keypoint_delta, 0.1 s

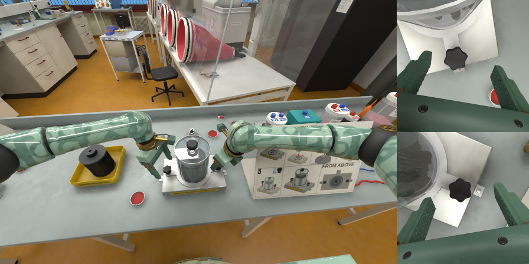R 92 509 327, -17 96 22, 77 -1 64, 80. L -135 506 304, 24 96 -11, -34 -2 -94, 80. Base. Camera 618, 0 72 69, 100 0 0

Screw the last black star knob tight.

R520460485515506474507503496 L488461468515499502452510514 B500500500
